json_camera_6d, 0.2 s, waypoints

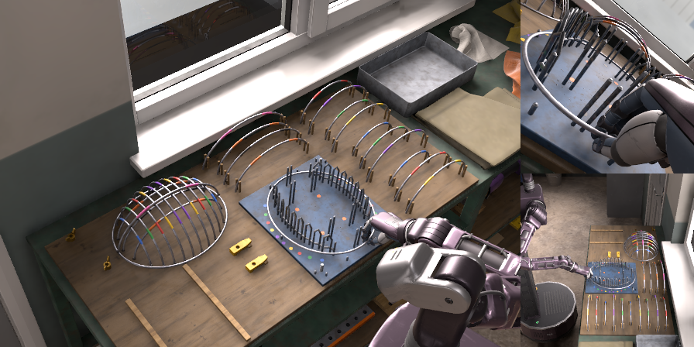R 256 158 1546, -27 54 80, -56 -76 32, 0, tips 13 39 104, 20 47 105, 5 45 105, -9 36 47, -18 35 43. Base. Camera 1269, 3 -68 -73
{"arm": {"position": [0.256, 0.158, 1.546], "rotation": [-0.782, 0.358, -0.511, -0.560, -0.763, 0.323], "gripper": 0.000, "thumb": [0.013, 0.039, 0.104], "index": [0.020, 0.047, 0.105], "middle": [0.005, 0.045, 0.105], "ring": [-0.009, 0.036, 0.047], "little": [-0.018, 0.035, 0.043]}, "base": [0.000, 0.000, 0.000]}

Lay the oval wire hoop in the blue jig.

{"arm": {"position": [0.256, 0.160, 1.549], "rotation": [-0.783, 0.357, -0.508, -0.559, -0.763, 0.325], "gripper": 0.000, "thumb": [0.014, 0.047, 0.101], "index": [0.019, 0.042, 0.104], "middle": [0.005, 0.042, 0.103], "ring": [-0.009, 0.036, 0.047], "little": [-0.018, 0.035, 0.043]}, "base": [0.000, 0.000, 0.000]}
